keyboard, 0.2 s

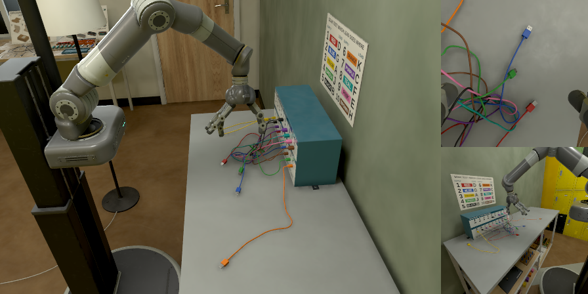R 43 692 1148, -1 96 -29, -99 -6 -15, 135, tips 0 -81 176, 30 125 157, 0 77 178, -30 124 157. Base. Camera 893, -3 55 83, 100 5 0

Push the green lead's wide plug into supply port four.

> a5 f10 s6 i1 e5 x16 thumb 0 5 0 middle 0 -8 0
